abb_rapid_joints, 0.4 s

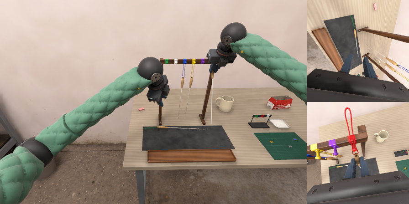R joints 71 57 -50 106 -118 94 44, 848 -410 379, 51 -5 -86, -10 -99 0, 13. L joints 64 15 -56 110 -129 99 132, 746 -136 287, 40 -30 -87, 73 -46 50, 32. Torso joints 737. Camera 154 -17 665, 83 -11 -54, -13 -99 0
T_ROB_R: MoveAbsJ [70.9,57.1,-49.9,105.7,-117.7,93.9,43.8], vmax, fine, tool0;
T_ROB_R: g_MoveTo 13.4;
T_ROB_L: MoveAbsJ [64.1,15.0,-56.2,109.8,-129.3,98.7,131.6], vmax, fine, tool0;
T_ROB_L: g_MoveTo 32.3;
Set_torso [736.9];

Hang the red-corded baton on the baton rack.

T_ROB_R: MoveAbsJ [70.7,57.4,-50.4,105.8,-117.9,93.1,44.0], vmax, fine, tool0;
T_ROB_R: g_MoveTo 0.4;
T_ROB_L: MoveAbsJ [64.0,15.0,-56.3,109.9,-129.4,98.6,131.6], vmax, fine, tool0;
Set_torso [738.3];
